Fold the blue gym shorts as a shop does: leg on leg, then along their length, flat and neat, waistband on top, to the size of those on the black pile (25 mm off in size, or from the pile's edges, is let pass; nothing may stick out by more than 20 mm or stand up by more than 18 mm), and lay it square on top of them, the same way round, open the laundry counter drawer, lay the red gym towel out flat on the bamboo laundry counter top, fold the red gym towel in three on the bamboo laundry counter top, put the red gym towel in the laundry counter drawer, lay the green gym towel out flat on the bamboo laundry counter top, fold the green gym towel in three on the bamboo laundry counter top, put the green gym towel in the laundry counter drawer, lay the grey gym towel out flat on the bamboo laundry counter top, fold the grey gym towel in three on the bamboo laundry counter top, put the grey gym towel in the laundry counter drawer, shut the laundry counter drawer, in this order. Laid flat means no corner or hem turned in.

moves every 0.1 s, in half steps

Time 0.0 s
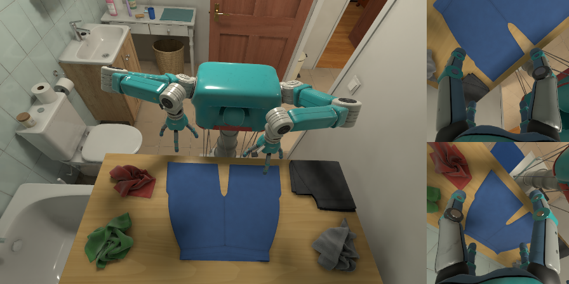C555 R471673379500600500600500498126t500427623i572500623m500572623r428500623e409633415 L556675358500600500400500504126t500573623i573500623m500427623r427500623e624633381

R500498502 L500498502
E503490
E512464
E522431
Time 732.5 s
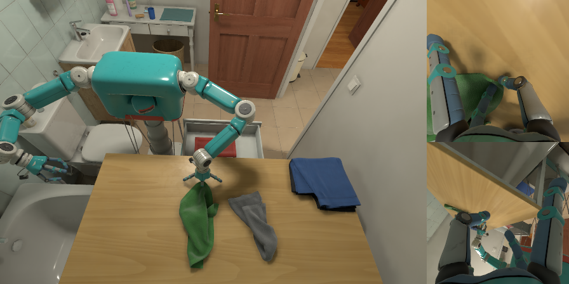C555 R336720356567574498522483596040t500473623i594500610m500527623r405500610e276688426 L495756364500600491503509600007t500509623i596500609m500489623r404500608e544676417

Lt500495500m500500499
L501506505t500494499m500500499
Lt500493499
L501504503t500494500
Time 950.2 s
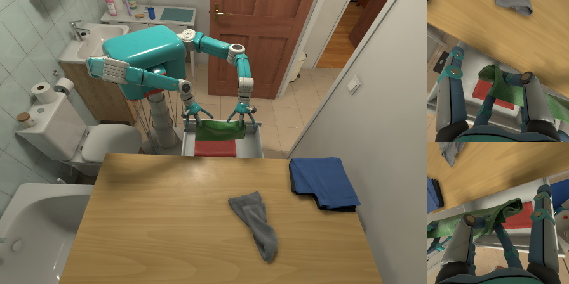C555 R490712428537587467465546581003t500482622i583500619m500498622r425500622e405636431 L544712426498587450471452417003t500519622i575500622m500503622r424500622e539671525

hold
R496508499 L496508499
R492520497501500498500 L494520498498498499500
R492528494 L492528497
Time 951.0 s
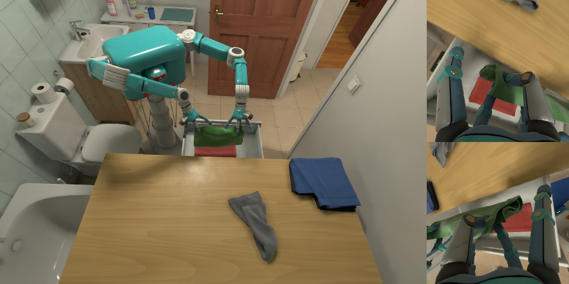C555 R488723426539587468467545583003t500482622i583500619m500498622r425500622e405641428 L542723424500586449473451417003t500519622i575500622m500503622r424500622e539676525

R493540495504502498500e506520495 L492540497498496499500
R493540495 L492540497498496499500
R494538498502500497500 L494540498
R494540498502502497500 L497542500498496499500
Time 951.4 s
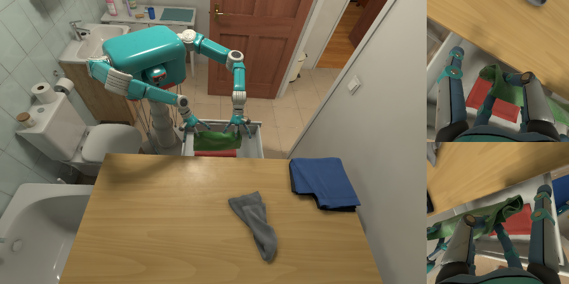C555 R487733425540587470469544584003t500482622i583500619m500498622r425500622e406646427 L541733423502585448475450417003t500519622i575500622m500503622r424500622e538681524

R496542499 L497542500498496499500
R499542502501500498500 L497540500
R499540502 L499538502
R499538502 L499536502
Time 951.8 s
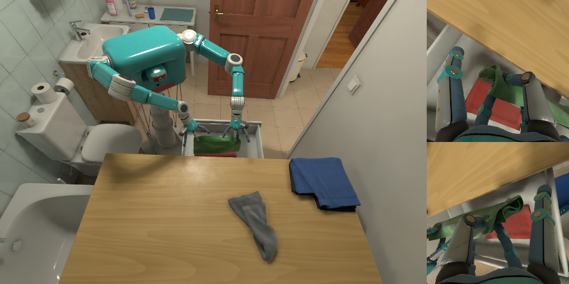C555 R487742424540587470470543585003t500482622i583500619m500498622r425500622e407652426 L540742423503585447476449417003t500519622i575500622m500503622r424500622e537686524

R499536502 L499538502
R499534502e514524505 L499534502
R499530502 L500530503
R499528502 L499528502
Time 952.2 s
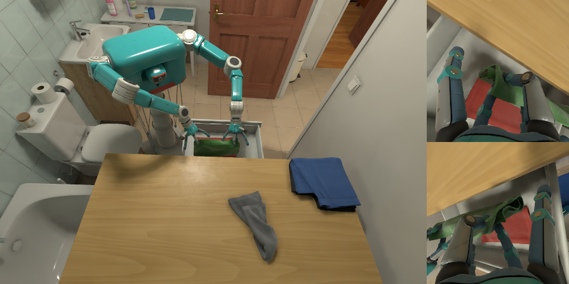C555 R487750425541587471469543585003t500482622i583500619m500498622r425500622e410658426 L540751423503585447476449417003t500519622i575500622m500503622r424500622e536690523

R499524502 L499524502
R499512502 L499512502
hold
R499496502 L499496502
hold
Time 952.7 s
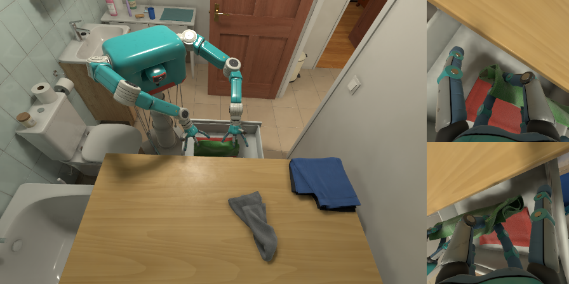C555 R487753425541586470470543585003t500482622i583500619m500498622r425500622e410661426 L540753423503585447476449417003t500519622i575500622m500503622r424500622e535692523

hold
hold
hold
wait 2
R499502509499500502500 L500500507
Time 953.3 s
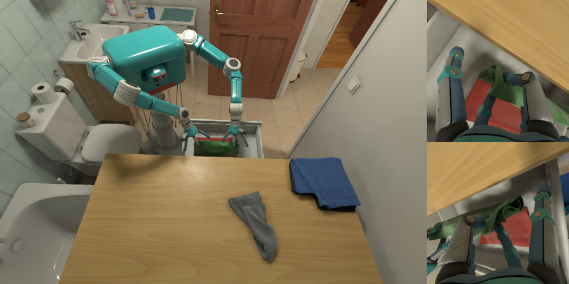C555 R487753425540587470470543585003t500482622i583500619m500498622r425500622e410661426 L540753423503585447476449417003t500519622i575500622m500503622r424500622e535692523

R500506514500498503500 L500506514503500500500
R499508519500496503500 L501510520504500501500
R498510520500496503500 L499508522504500501500
R499512522499498504500 L499510522504500501500
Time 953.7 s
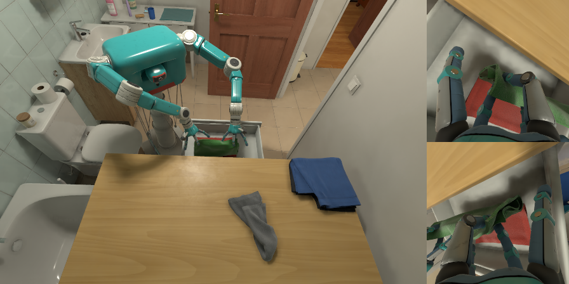C555 R486756429539588471467542584003t500482622i583500619m500498622r425500622e412662428 L541756427503586450475452416003t500519622i575500622m500503622r424500622e536693525

R500512524499496504500 L500512524506500499500
R499514526499496504500 L500514524507500500500
R499516526499496504500 L500514524506500502500
R499516526500496503500 L499514526506500502500
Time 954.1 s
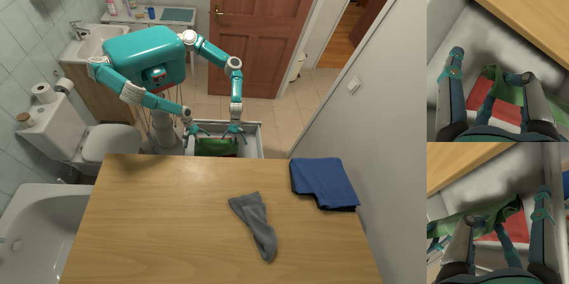C555 R487760434537589472463541583003t500482622i583500619m500498622r425500622e415664430 L541760433502589454475456414003t500519622i575500622m500502622r424500622e537694527

R499516526500494503500 L500516527504502501500
R500516527499494504500 L500516527504504501500
R500516527499494504500 L499516529506504502500
R499516529500494503500 L500516527507502500500
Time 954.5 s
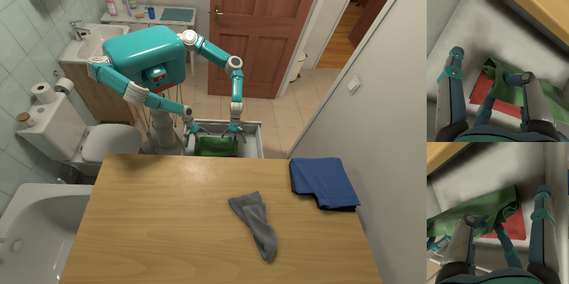C555 R487764440535590474458540581003t500482622i583500619m500498622r425500622e417667433 L541764439500591458474459413003t500518622i575500622m500502622r424500622e539695531

R499518529500494503500 L500516527506502499500
R499518526499494504500 L500518527504502501500
R500520527499494504500 L500520527506502502500
R500520524499494504500 L500520524506504502500
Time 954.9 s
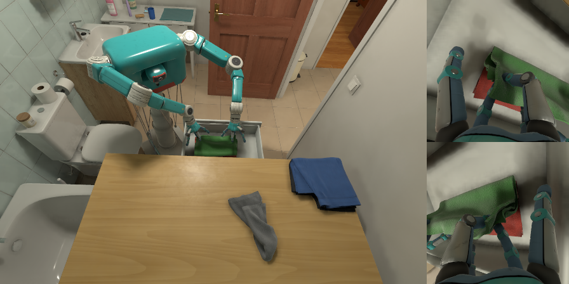C555 R487769445534591475454539580003t500482622i583500619m500498622r425500622e419671435 L541769444499592462472463411003t500518622i575500622m500502622r424500622e539696534

R499518522499494504500 L501518523506504502500
R499518522500494503500e510514514 L502518521506504502500
R499520522500494503500e510516514 L501518520506504502500
R499520519500494503500e508516513 L499520519506504502500
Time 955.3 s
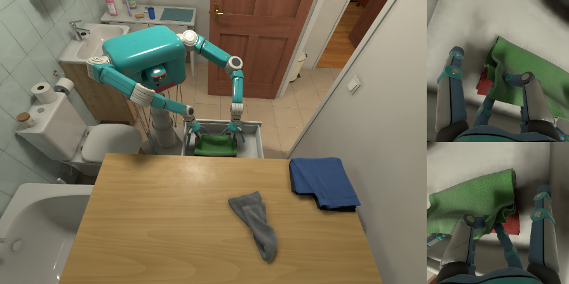C555 R487774450532592476449538578003t500482622i583500619m500498622r425500622e422675438 L541774449497594466470466411003t500518622i575500622m500502622r424500622e540698535

R499518519500494503500 L499518519506502502500
R498516516500494503500 L500516517506502502500
R498518516500494503500 L501516516504502501500
R500516514500494503500 L499516512504504501500
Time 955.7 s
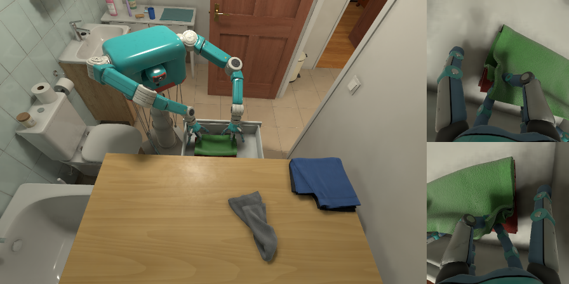C555 R487779453531593478445536575003t500482622i583500619m500498622r425500622e423678441 L542778452495595470468470410003t500518622i575500622m500502622r424500622e539699536

R499512512500494503500e499520502 L499514512
R498506506e497516498 L500506507502502501500
hold
hold
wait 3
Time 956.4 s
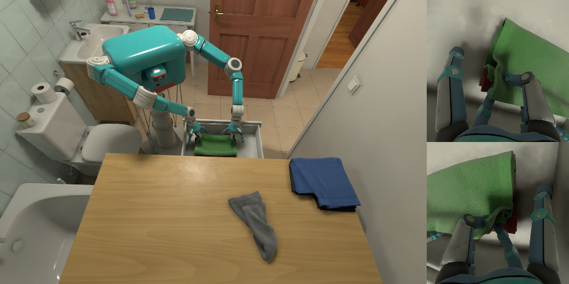C555 R487780454531593479443535575003t500482622i583500619m500498622r425500622e423681441 L542780453494596471467471410003t500518622i575500622m500502622r424500622e539700536

R499496504t500519488i503500498m500476478r498500499 L499496504t500481489i502500499m500524477r498500499
R500496507t500505496i504500497m500498494r490500495 L500496507t500495496i510500494m500502493r490500495
R499496509t500489500i508500494m500527501r487500492 L501496508t500512501i513500492m500473501r485500491
R498496506t500483501i513500490m500537502r483500489 L501496508t500518502i517500489m500464502r486500491
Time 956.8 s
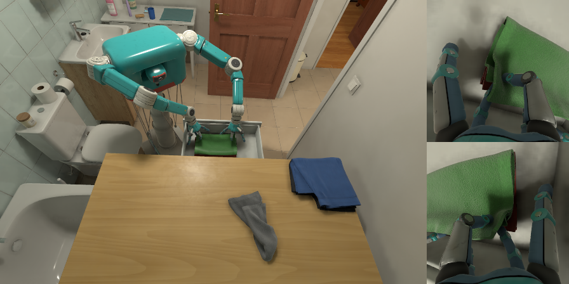C555 R487780455531593479443535574017t500478621i585500617m500508621r415500617e423681441 L542780454494596471467471410017t500522621i584500617m500491621r414500617e539700537

R499496504t500480502m500539501 Lt500521503i513500491m500462501r490500493
Rt500489501m500523501r491500493 Lt500511501i509500493m500478500r491500493
Rt500497500i503500497m500509500 Lt500503500m500491500
Ri502500498
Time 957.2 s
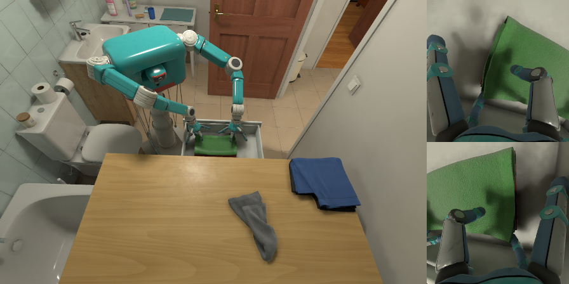C555 R487780456531593479443535574060t500464623i595500610m500537623r405500609e423681442 L542780455494596471467471410060t500537623i595500609m500463623r405500609e539700537

Rt500501500i501500499m500499500 Lm500501501
Lm500501500
hold
hold
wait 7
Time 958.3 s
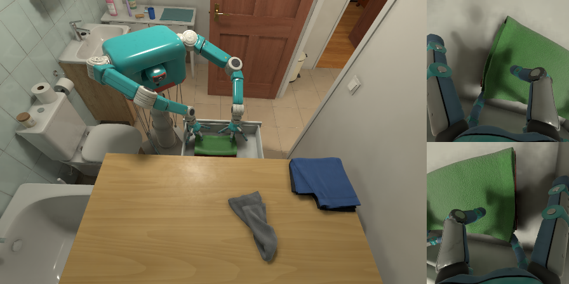C555 R487780456531593479443535574059t500464623i596500608m500536623r404500609e423681442 L542780455494596471467471410058t500536623i596500609m500464623r404500609e539700537

R497490505 L504490505
R496482509 L509482509
R496478509 L510476507
R495476507 L507474505
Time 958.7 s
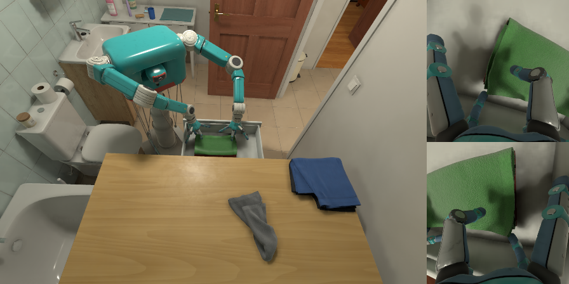C555 R486777457531593479443535574059t500464623i596500608m500536623r404500609e423679441 L544777456494595471467471410058t500536623i596500609m500464623r404500609e540698538

R497472500 L503472502
R498470499 L503470500
R498468499 L501468498
R498466499 L501468498
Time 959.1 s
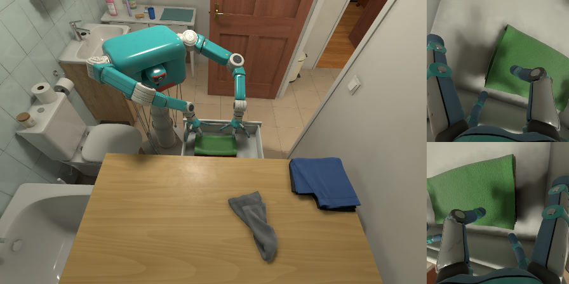C555 R486771457531593479443535574059t500464623i596500608m500536623r404500609e422674440 L544771455494595471467471410058t500536623i596500609m500464623r404500609e542695539

R497466498500502500500 L501466498
R497468498 L500468497498498499500
R498466496500502497500 L500468497
R496464495 L499466494497500500500
